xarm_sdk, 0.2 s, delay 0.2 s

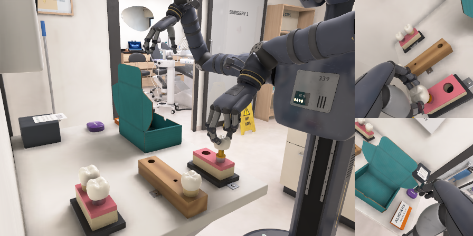R 337 -492 303, 0 0 -100, 100 0 0, 96, tips 15 -12 123, 21 106 124, 4 106 125, -13 107 122, -28 104 102. L 461 -46 118, 0 0 -100, -100 6 0, 29, tips 15 -25 124, 25 -69 125, 6 -69 125, -10 -43 56, -22 -42 51. Camera 912 346 346, -59 -75 -30, -79 61 2
right.set_servo_cartesian([337.0, -491.6, 303.4, -180.0, 0.0, 90.0])
right.set_gripper_position(850)
right.move_thumb(14.9, -12.0, 123.1)
right.move_index(21.1, 105.6, 124.2)
right.move_middle(3.9, 106.3, 125.3)
right.move_ring(-12.5, 106.7, 121.6)
right.move_little(-28.2, 104.4, 102.2)
left.set_servo_cartesian([460.8, -45.5, 117.6, -179.9, -0.3, -93.2])
left.set_gripper_position(255)
left.move_thumb(15.2, -25.5, 124.0)
left.move_index(24.7, -69.3, 125.4)
left.move_middle(6.4, -69.2, 124.7)
left.move_ring(-10.0, -43.1, 55.6)
left.move_little(-21.8, -41.9, 50.7)

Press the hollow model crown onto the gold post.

right.set_servo_cartesian([337.2, -491.7, 303.4, -180.0, -0.1, 89.9])
left.set_servo_cartesian([461.3, -46.0, 99.4, -179.9, -0.2, -93.3])
left.set_gripper_position(127)
left.move_thumb(18.1, -49.4, 116.1)
left.move_index(22.6, -55.8, 121.5)
left.move_middle(6.1, -58.5, 120.9)
left.move_ring(-10.1, -43.4, 55.4)
left.move_little(-21.4, -41.9, 50.7)
